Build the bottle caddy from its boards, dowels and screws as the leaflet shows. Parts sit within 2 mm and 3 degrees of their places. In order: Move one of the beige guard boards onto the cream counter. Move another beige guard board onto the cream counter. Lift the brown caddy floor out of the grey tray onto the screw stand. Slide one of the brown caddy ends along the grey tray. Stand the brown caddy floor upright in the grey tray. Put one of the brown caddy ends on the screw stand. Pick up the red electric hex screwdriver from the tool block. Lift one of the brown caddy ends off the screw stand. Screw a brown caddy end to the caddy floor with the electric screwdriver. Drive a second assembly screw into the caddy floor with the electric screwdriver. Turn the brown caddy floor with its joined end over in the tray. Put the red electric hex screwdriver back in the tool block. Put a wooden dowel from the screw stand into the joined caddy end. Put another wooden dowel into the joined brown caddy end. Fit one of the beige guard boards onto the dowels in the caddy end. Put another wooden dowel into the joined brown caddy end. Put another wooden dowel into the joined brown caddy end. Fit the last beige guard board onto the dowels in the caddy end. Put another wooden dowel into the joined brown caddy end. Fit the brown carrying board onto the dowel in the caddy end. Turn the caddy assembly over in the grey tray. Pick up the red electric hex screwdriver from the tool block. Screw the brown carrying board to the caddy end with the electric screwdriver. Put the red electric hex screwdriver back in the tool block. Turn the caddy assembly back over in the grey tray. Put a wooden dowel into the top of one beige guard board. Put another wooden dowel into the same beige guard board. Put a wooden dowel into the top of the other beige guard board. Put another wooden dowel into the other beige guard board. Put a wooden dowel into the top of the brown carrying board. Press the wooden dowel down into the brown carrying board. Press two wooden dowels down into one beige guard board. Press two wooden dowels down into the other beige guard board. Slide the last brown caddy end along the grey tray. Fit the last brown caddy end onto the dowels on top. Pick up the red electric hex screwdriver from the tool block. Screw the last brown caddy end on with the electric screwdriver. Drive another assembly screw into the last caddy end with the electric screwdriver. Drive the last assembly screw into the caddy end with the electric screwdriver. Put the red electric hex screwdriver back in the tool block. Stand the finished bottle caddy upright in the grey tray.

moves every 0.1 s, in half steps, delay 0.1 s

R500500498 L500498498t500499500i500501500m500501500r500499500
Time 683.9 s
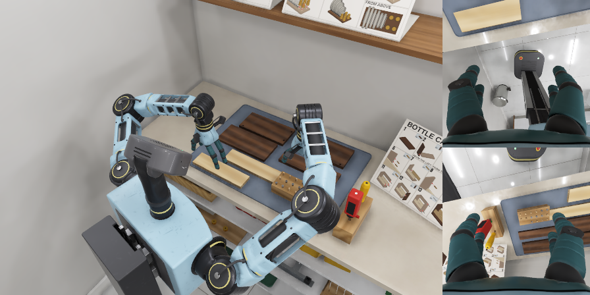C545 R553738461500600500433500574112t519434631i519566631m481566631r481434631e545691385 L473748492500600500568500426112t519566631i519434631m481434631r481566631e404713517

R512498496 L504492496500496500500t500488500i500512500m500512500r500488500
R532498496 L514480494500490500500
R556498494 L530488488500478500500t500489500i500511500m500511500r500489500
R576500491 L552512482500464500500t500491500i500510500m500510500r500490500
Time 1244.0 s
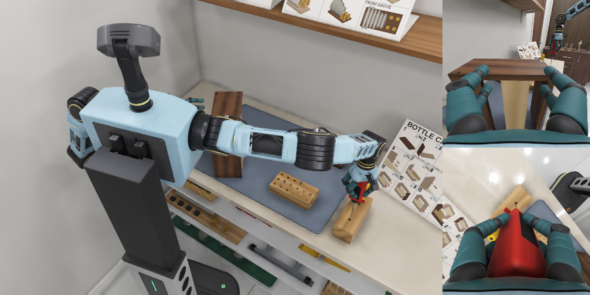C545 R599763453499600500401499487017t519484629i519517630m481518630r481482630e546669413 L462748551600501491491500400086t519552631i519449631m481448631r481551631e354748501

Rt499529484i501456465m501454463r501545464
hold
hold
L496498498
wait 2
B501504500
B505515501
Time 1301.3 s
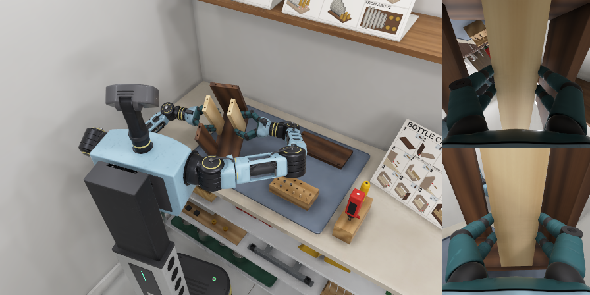C545 R503775559406500534531459586062t518461630i519539631m481539631r481461631e544743471 L475775569594500466531459586062t519539630i519460631m481460631r481539631e366794540

R496562506450506518500 L498562512450504520500
R496562504454504516500 L498562510454504518500
R496554502468504512500 L496554506468504512500
R496544500482502508500 L496544502482502508500
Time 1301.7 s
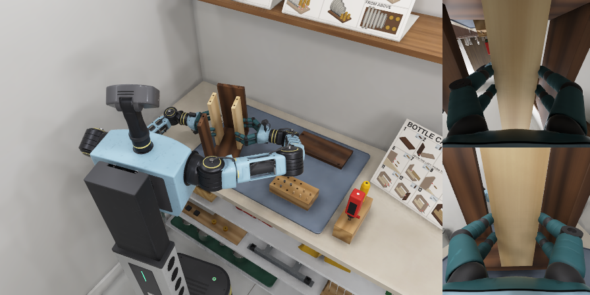C545 R503786561407501536536491593062t518461630i519539631m481540631r481461631e543746475 L475786572593500464536491593062t519539630i519460631m481460631r481539631e368795539

R498530498 L496528500
R498516498498500500500 L496516498
R496508498 L496510498
R496506496 L496506498
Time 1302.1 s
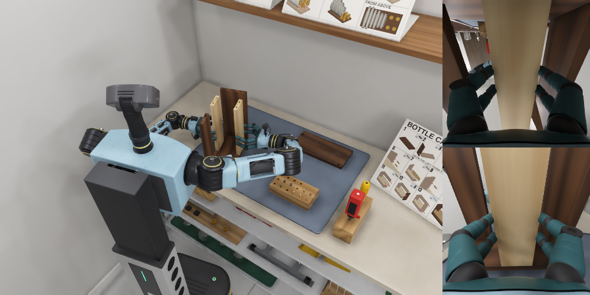C545 R503793562407500537537500593062t518461630i519539631m481540631r481461631e542749478 L476793572593500463537500593062t519539630i519460631m481460631r481539631e369795539

hold
R496502496t500530493i500454483m500454484r500545484 L496500498
Rt500510499i500483498m500483498r500517498
Rt500499500i500501500m500501500r500499500
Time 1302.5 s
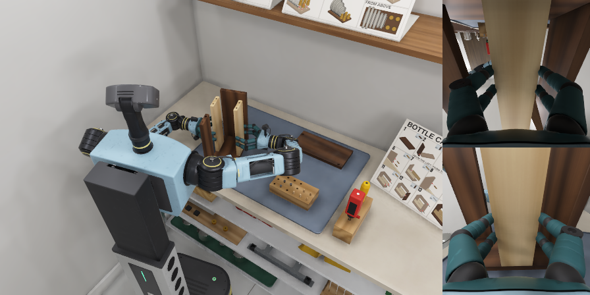C545 R503794561407501537537500593063t519461630i519540631m481540631r481461631e541750478 L475794572593500463537500593062t519539630i519460631m481460631r481539631e369795539

Rt500497500i500503500m500503500r500497500
Rt500495500i500504500m500504500r500495500
Rt500488500i500510500m500510500r500488500
Rt500490501i500511500m500511500r500490500
Rt500494501i500506500m500506500r500493500
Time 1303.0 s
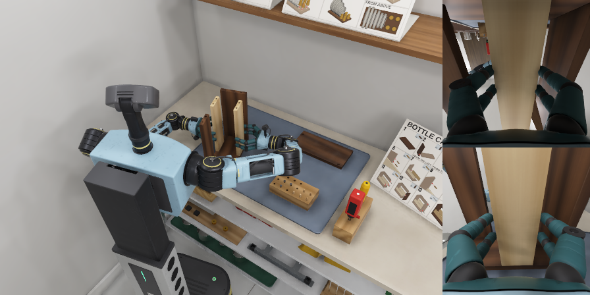C545 R503794561407501537537500593075t519455630i519546631m481546631r481455631e541750478 L475794572593500463537500593062t519539630i519460631m481460631r481539631e369795539

R498498500r500498500
Ri500499500m500499500
hold
hold
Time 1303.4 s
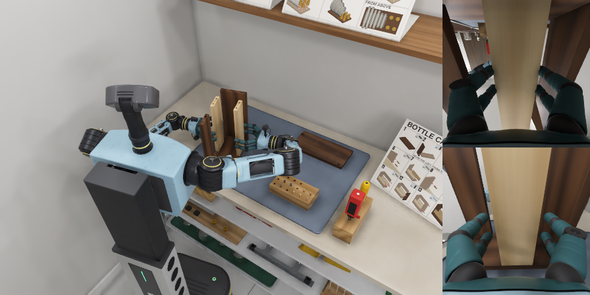C545 R503794561407501537537500593087t519448631i519552631m481552631r481449631e541750479 L475794572593500463537500593062t519539630i519460631m481460631r481539631e369795539

hold
hold
L496500498
hold
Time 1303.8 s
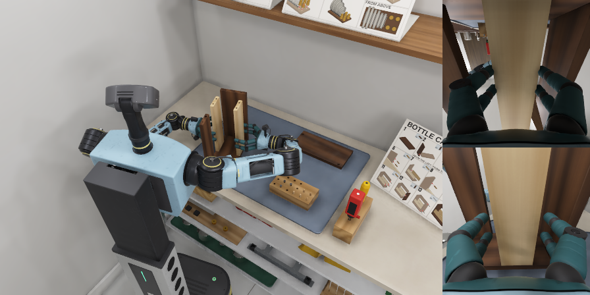C545 R503794561407501537537500593087t519448631i519551631m481551631r481449631e541750479 L475794572593500463537500593062t519539630i519460631m481460631r481539631e369795539

hold
R498498498
R506498494
R518498490
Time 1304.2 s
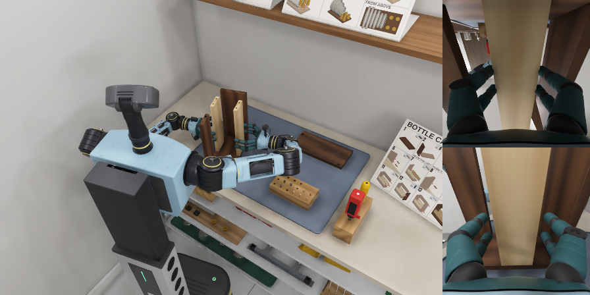C545 R503794561407501537537500593087t519448631i519551631m481551631r481449631e541750479 L475794572593500463537500593062t519539630i519460631m481460631r481539631e369795539

R532498484
R542496480
R548496478
R546496478
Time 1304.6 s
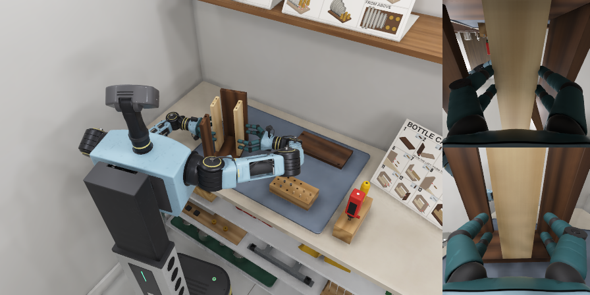C545 R508794559407501537537500593087t519448631i519551631m481551631r481449631e542750478 L475794572593500463537500593062t519539630i519460631m481460631r481539631e369795539

R532498484
R514498492
hold
hold
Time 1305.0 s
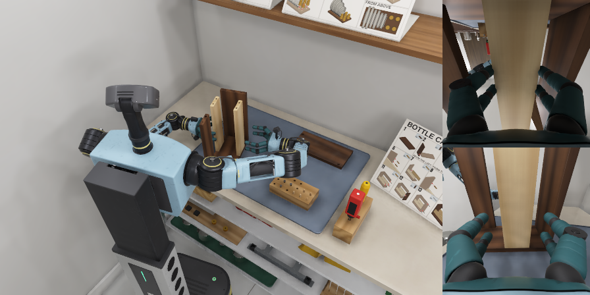C545 R515794557407501537537500593087t519448631i519551631m481551631r481449631e542751477 L475794572593500463537500593062t519539630i519460631m481460631r481539631e369795539

hold
hold
hold
hold
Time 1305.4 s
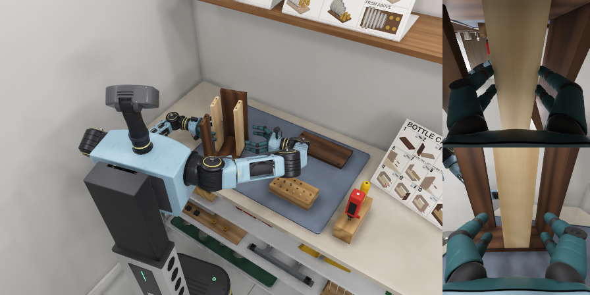C545 R515794557407501537537500593087t519448631i519551631m481551631r481449631e542751477 L475794572593500463537500593062t519539630i519460631m481460631r481539631e369795539

hold
L492500494500492500500
L490500488500482500500
L486500482500474500500
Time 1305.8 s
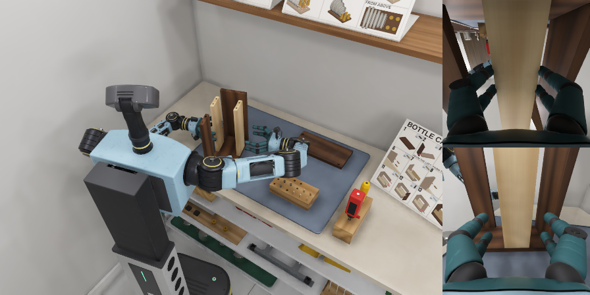C545 R515794557407501537537500593087t519448631i519551631m481551631r481449631e542751477 L475794572593500464536500593062t519539630i519460631m481460631r481539631e369795539

L486500478500468500500
R496496498 L486500478500466500500
L486500476500464500500
L486502476500462500500
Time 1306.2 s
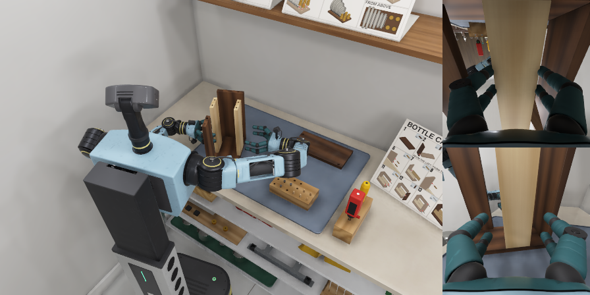C545 R515794557407501537537500593087t519448631i519551631m481551631r481449631e542751477 L474794570598501478522500598062t519539630i519460631m481460631r481539631e362799532

L486502476500462500500
L488502474500462500500e466516438
L488502472500462500500e470514440
L490502470500462500500e472512438
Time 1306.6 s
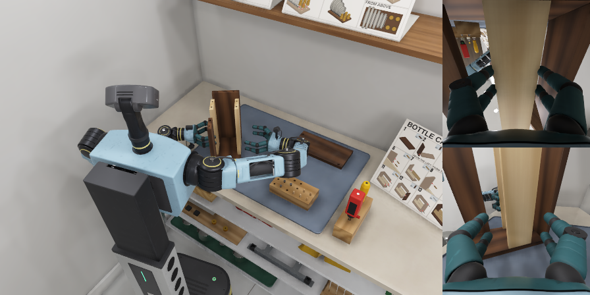C545 R514794557407501537537500593087t519448631i519551631m481551631r481449631e542751477 L472794566600501497503500600062t519539630i519460631m481460631r481539631e355801524

L490502468500462498500e478510436
L488500466500460498500
L488500464500460498500
L488500462500460500500
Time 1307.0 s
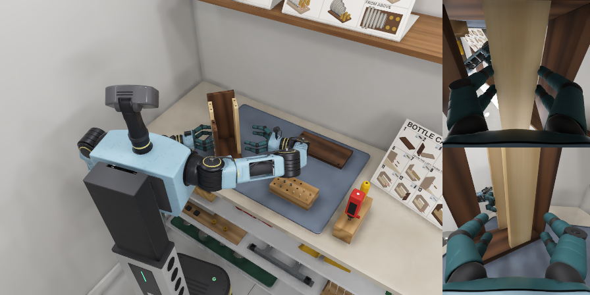C545 R514794557407501537537500593087t519448631i519551631m481551631r481449631e542751477 L471794562599500516484500599062t519539630i519460631m481460631r481539631e351803514

L490500462500462500500
L490500462500462500500t500460488
L490500462500462500500
L490500464500464500500
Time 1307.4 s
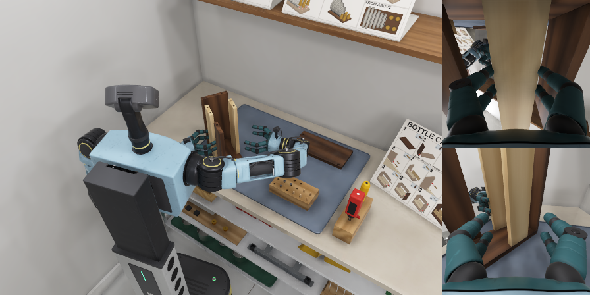C545 R514794557407501537537500593087t519448631i519551631m481551631r481449631e542751477 L469794556593500536464500593062t519539630i519460631m481460631r481539631e356804492

L490500468500470500500
L492500478500478500500
L494502488t500469493i500546484m500546484r500455485
Lt500489499i500517498m500517498r500484498
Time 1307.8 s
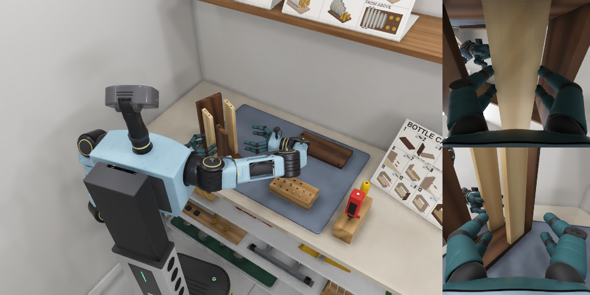C545 R514794557407501537537500593087t519448631i519551631m481551631r481449631e542751477 L468794551587500550450500587062t519539630i519460631m481460631r481539631e362800474

Lt500501500i500499500m500499500r500501500
Lt500503500i500497500m500497500r500503500
Lt500504500i500495500m500495500r500504500
Lt500511500i500488500m500488500r500511500
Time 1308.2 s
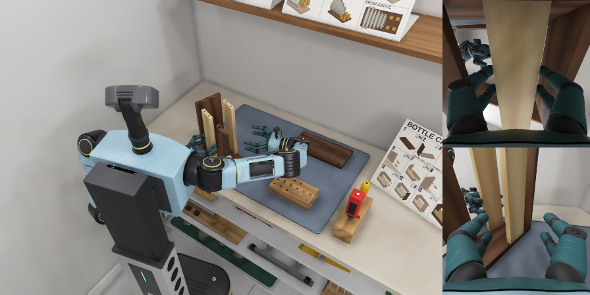C545 R514794557407501537537500593087t519448631i519551631m481551631r481449631e542751477 L468794551585500552448500585067t519542630i519458631m481458631r481542631e363799472

Lt500511500i500491500m500490500r500511499
Lt500506501i500494500m500494500r500507500
Lr500502500
Lr500499500
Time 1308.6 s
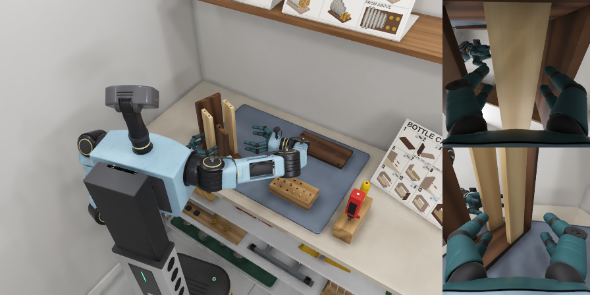C545 R515794557407501537537500593087t519448631i519551631m481551631r481449631e542751477 L468794551585500553447500585087t519553631i519449631m481449631r481552631e363799471

Lt500499500
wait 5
L496500498
L488500494
L478498486e484492486
L466498478e470486480
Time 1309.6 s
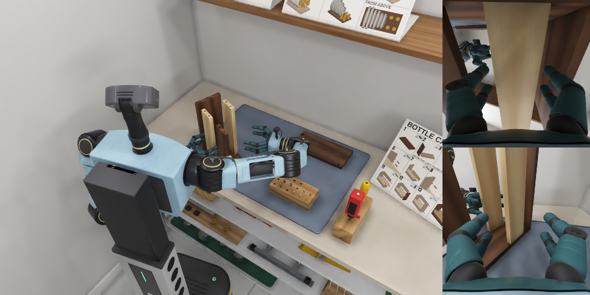C545 R515794557407501537537500593087t519448631i519551631m481551631r481449631e542751477 L467794551585500553447500585086t519551631i519449631m481449631r481551631e363799471

L456498472e456482478
L452498470e444482486
L454500472500500498500e442482492
L468500480e458488498
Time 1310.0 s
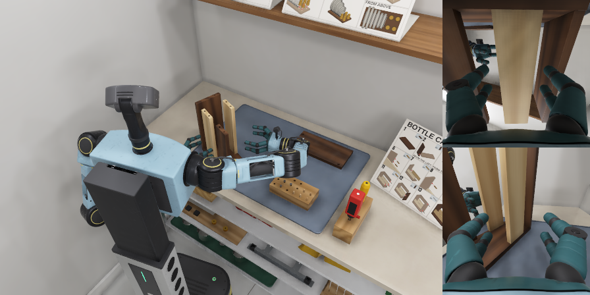C545 R515794557407501537537500593087t519448631i519551631m481551631r481449631e542751477 L461794547585501553447500585086t519551631i519449631m481449631r481551631e356796468

L482500490
hold
hold
hold
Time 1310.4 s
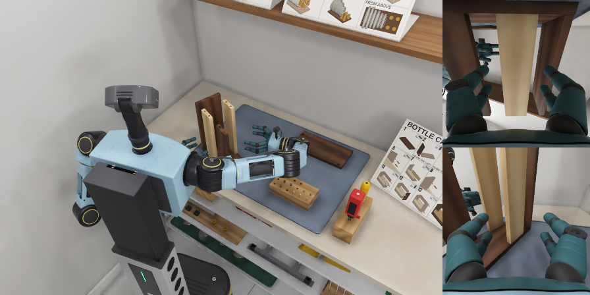C545 R514794557407501537537500593087t519448631i519551631m481551631r481449631e542751477 L457794544585500553447500585086t519551631i519449631m481449631r481551631e351794467

R504492488508502490500t500511500i500489500m500488500r500512500 L476500508
R512486478516502480500i500488500e514474472 L454500516
R520480466526504470500t500511500i500489500m500488500r500511500 L430500527
R524476458532504462500t500511500i500489500m500489500r500511500 L416498531
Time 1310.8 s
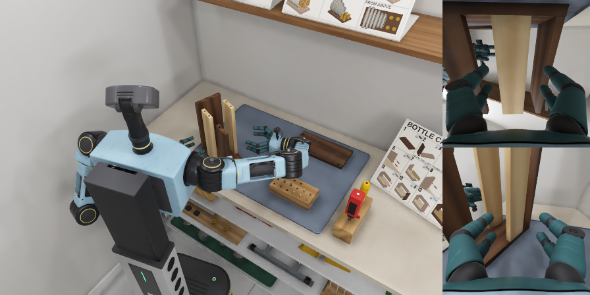C545 R516793555408505538538493592069t519458631i519543631m481542631r481458631e543749475 L453794546585500553447500585086t519551631i519449631m481449631r481551631e347794469

R530470450540504454500t500511500i500488500m500488500r500512500 L412498535
R534468442544504448500t500512500i500488500m500488500r500512500 L414498535
R538470436546502444500t500512500i500488500m500488500r500512500 L422498531
R541474432546500442500t500513500i500487500m500488500r500512500 L434500526
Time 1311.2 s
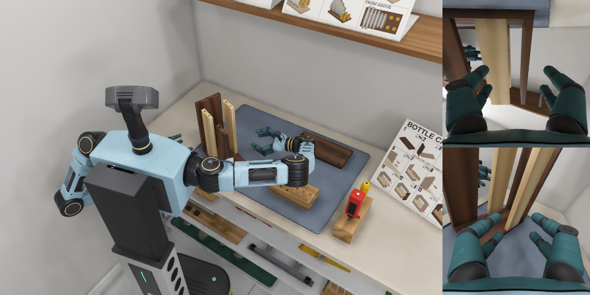C545 R521789548412518543535466587047t519469632i519532631m481531631r481469631e546742461 L440794551585500552448500585086t519551631i519449631m481449631r481551631e331791478

R545482428544494440500t500503500i500494500m500494500r500506500 L448500520
R547488426542490438500t500511496i500483495m500484495r500517495 L462500514
R549494424538486436500t500504500i500495500m500495500r500505500 L476500508
R549496422538486436500t500512496i500484494m500484494r500516494
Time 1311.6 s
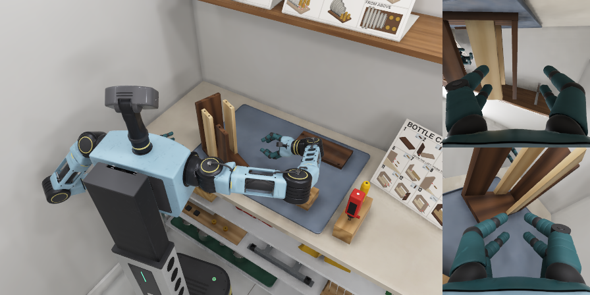C545 R530786534422538550513432572018t519482630i519517630m481517630r481483630e544740443 L430794555585500552448500585086t519551631i519449631m481449631r481551631e318783488

R549496422536484436500t500499502i500502502m500502502r500498502
R547496422536482436500t500498501
R547496422532478434500
R547498422528474434500
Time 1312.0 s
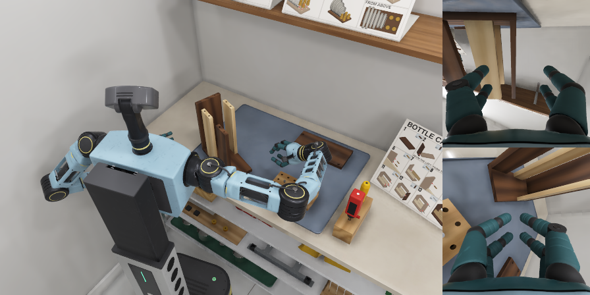C545 R539786521435554554478419555014t519484631i519515631m481515630r481485631e539740428 L429794555585500553447500585086t519551631i519449631m481449631r481551631e316782490

R547496422524472434500
R547496424522470434500i500501500r500499500e460512444
R547496424522470434500e456516444
R547500424520470434500e456520450
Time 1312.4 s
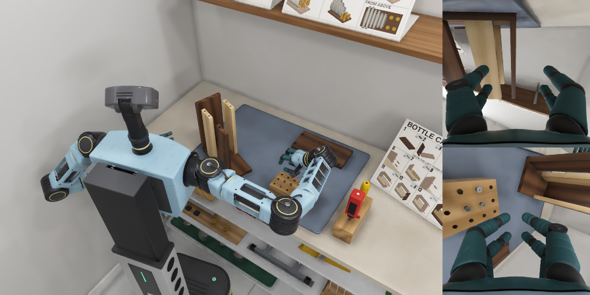C545 R548786508451568554440429536017t519483631i519517631m481517631r481483631e533741417 L429794555585500553447500585086t519551631i519449631m481449631r481551631e316782490

R543512428516466434500
R540524436510464436500
R536534442504462436500
R534538446502462438500
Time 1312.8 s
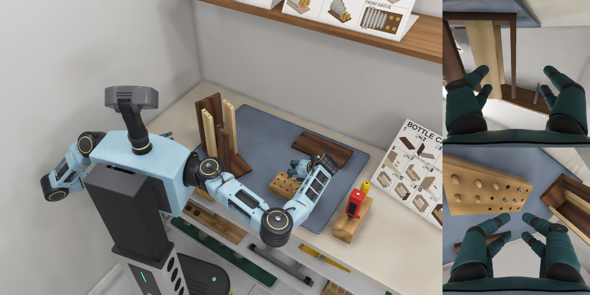C545 R556788496469579553412455515018t519483631i519517631m481517631r481483631e525744408 L429794555585500553447500585086t519551631i519449631m481449631r481551631e316782490

R530536452502464442500
R526534456502468450500e468512476
R522532464500474458500
R518530472500480466500
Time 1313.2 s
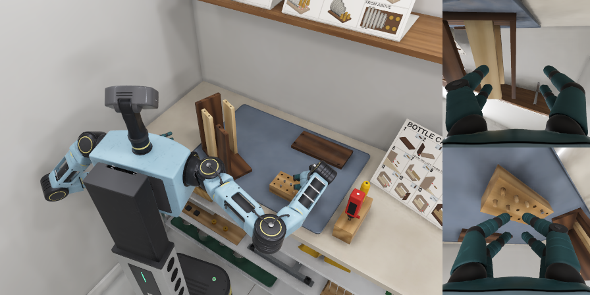C545 R562795488486585550401487494018t519483631i519517631m481517631r481483631e519745404 L429794555585500553447500585086t519551631i519449631m481449631r481551631e316781490

R510532482500486478500
R504530490500494488500
R500520496
R498510498500500498500
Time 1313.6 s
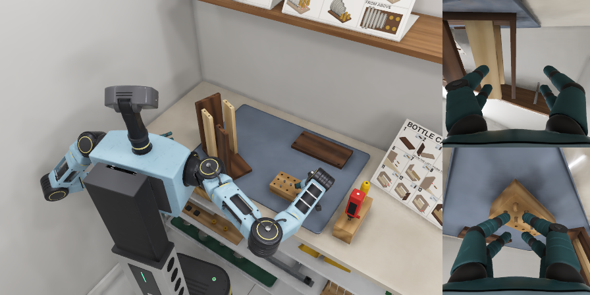C545 R564800485493587550401499487018t519483631i519517631m481517631r481483631e516746402 L429794555585500553447500585086t519551631i519449631m481449631r481551631e316781490

hold
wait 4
R500500502 L498500502
hold
hold
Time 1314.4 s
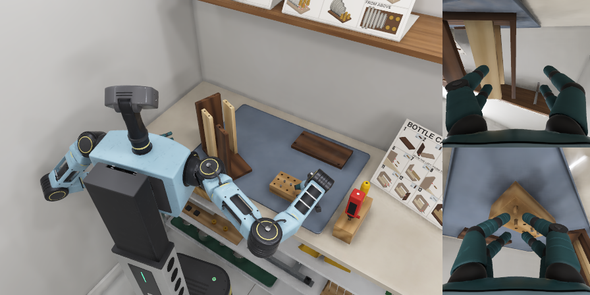C545 R564801484493587550401500487018t519483631i519517631m481517631r481483631e516746401 L429794555585500553447500585086t519551631i519449631m481449631r481551631e316781490

R500498502 L500500502
hold
hold
hold
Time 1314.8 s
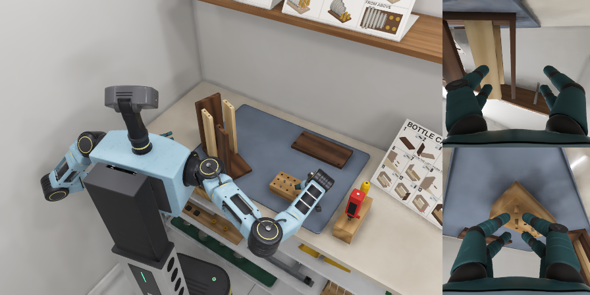C545 R564801485493587550401500487018t519483631i519517631m481517631r481483631e516746402 L429794556585500553447500585086t519551631i519449631m481449631r481551631e316782490

R498506502
R496514502
R496518502
R498518500t500505500i500494500m500495500r500505500
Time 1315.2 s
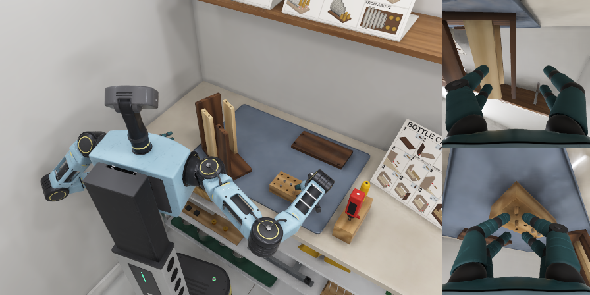C545 R564803485493587550401500487018t519483631i519517631m481517631r481483631e517746402 L429794556585500553447500585086t519551631i519449631m481449631r481551631e317782490

R498512500
R498506500t500505500m500494500r500505500
Rt500505500i500494500m500494500r500505500
Rt500505500i500494500m500495500r500505500
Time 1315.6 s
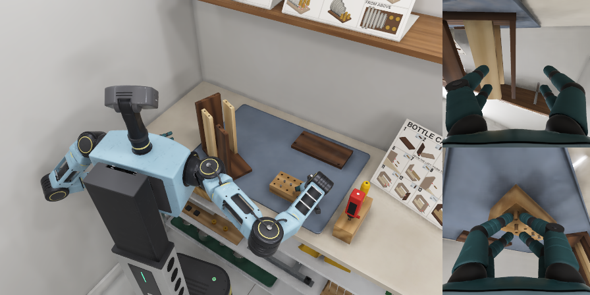C545 R564805485493587550401500487008t519488631i519512631m481512631r481488631e517746402 L429794556585500553447500585086t519551631i519449631m481449631r481551631e317782490

Rt500505500m500494500r500505500
Rt500499500i500499499m500495500r500506500
Rt500503499i500494498m500497499r500503499
Rt500506497i500489495m500493496r500507496
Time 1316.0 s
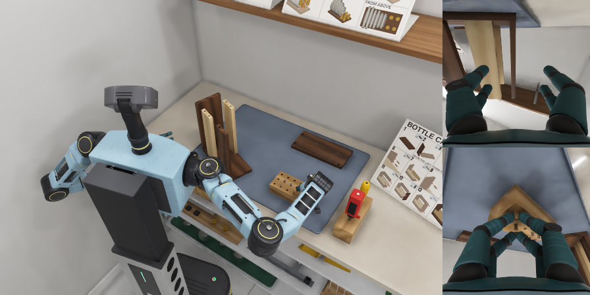C545 R564805485493587549401500487005t519490632i519511632m481507632r481493632e517746402 L429794556585500553447500585086t519551631i519449631m481449631r481551631e316782490

Rt500510496i500485494m500489494r500511494
Ri500485493m500488494r500511494
Ri500485493r500511494
R500500500t500509496
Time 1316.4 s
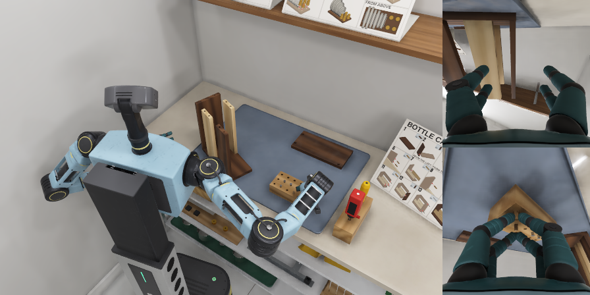C545 R564805485493587549401500487003t519491631i519510631m481505630r481494630e517746402 L429794556585500553447500585086t519551631i519449631m481449631r481551631e317782490

R500490500
R500480500
R498468502t500506498i500489496m500493497r500507497e498500498 L498500500
R498460502t500504498i500492497m500496498r500504498e498500498
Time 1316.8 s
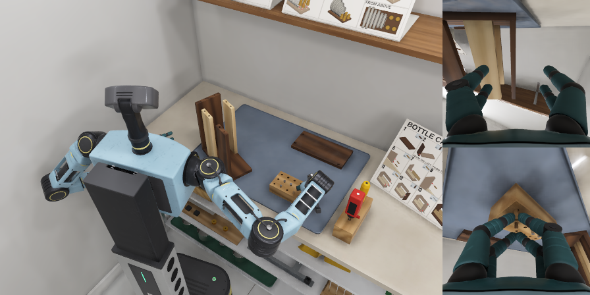C545 R564804485493587549401500487003t519491631i519510631m481505630r481494630e517746402 L429794556585500553447500585086t519551631i519449631m481449631r481551631e317782490

R498448502500498500500
R498434502500496500500
R498414502500494500500r500504498e506494504
R498398502500492500500t500506498i500491496m500494497r500506498e510498508
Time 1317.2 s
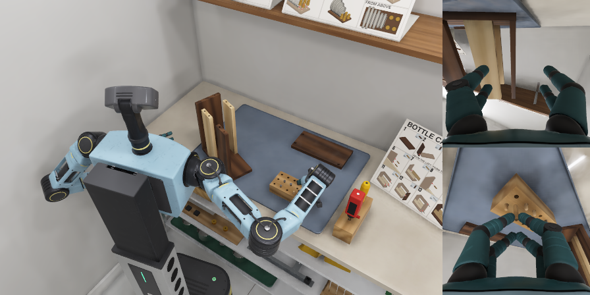C545 R564794485493587549401500486003t519491631i519510632m481506631r481493630e517745401 L429794556585500553447500585086t519551631i519449631m481449631r481551631e317782490

R498378502500492500500t500507498i500489496m500493497r500507497e518494512 Le502500496
R498364500500490500500t500507497i500488495m500492496r500508496e526486518
R498354500498490500500t500508497i500487495m500491496r500510496e536480526
R498348502500490500500t500509496i500485494m500490495r500511495e546480538
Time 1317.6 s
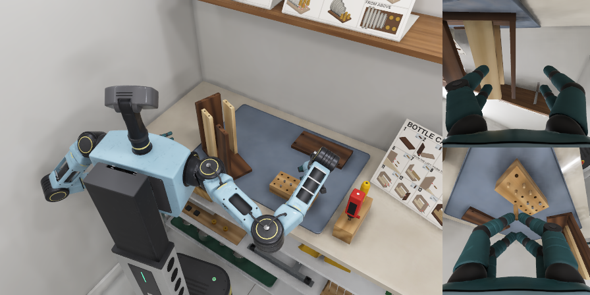C545 R564773485491587549402500481003t519491631i519510632m481506630r481494630e519744403 L429794556585500553447500585086t519551631i519449631m481449631r481551631e317782490

R496346504500490500500i500485493m500489495e552478546
R492348510500488502500e558474556
R472366532500488502500
R448390560500486502500
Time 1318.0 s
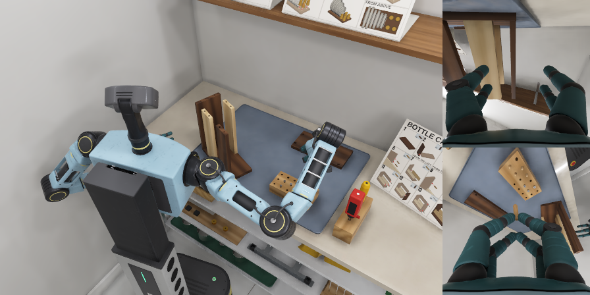C545 R564747485488587548403500475002t519491631i519510632m481505630r481494630e527741410 L429794556585500553447500585086t519551631i519449631m481449631r481551631e317782490

R423430589500488500500
R407464607500488500500
R399488615500490500500
R395498617502490502500
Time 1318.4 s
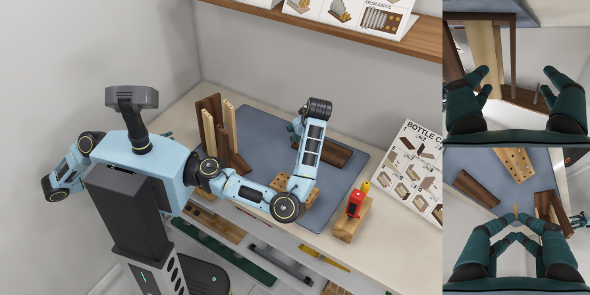C545 R551735500485588546405500469002t519491631i519510632m481505630r481494630e535736420 L429794556585500553447500585086t519551631i519449631m481449631r481551631e317782490

R395500617502490502500
R395500617502488502500
R395500617502488502500
R395500617502490502500
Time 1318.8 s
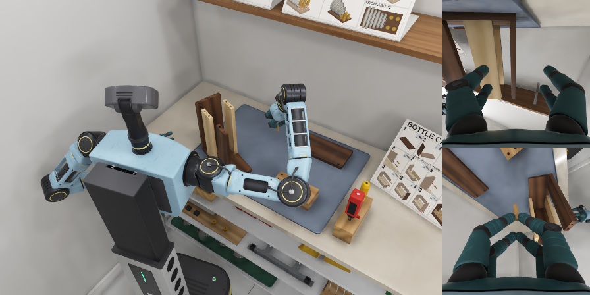C545 R534735520482588545407500463002t519491631i519510632m481505630r481494630e541733432 L429794556585500553447500585086t519551631i519449631m481449631r481551631e317782489

R395500617504490502500e521480614
R395500617504490502500
R395500617504490500500
R395500617502490500500
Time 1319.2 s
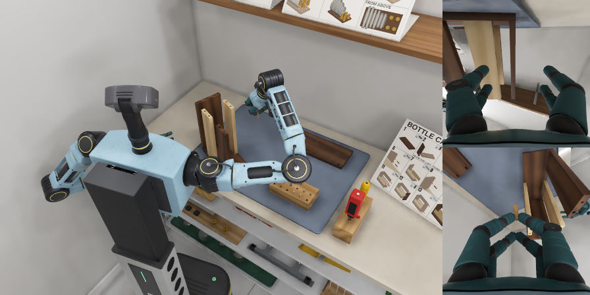C545 R517735540479587544410500457002t519491631i519510632m481505630r481494630e545730452 L429794556585500553447500585086t519551631i519449631m481449631r481551631e317782489

R395500615502490500500
R399500611502490502500
R407500601504492502500
R417500589504494500500
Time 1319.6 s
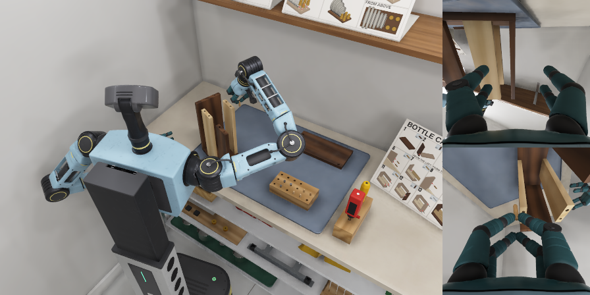C545 R500736559476587542412499452002t519491631i519510632m481505630r481494630e543727475 L429794556585500553447500585086t519551631i519449631m481449631r481551631e317782489

R433508572504494500500
R448516554
R468526534
R484528516
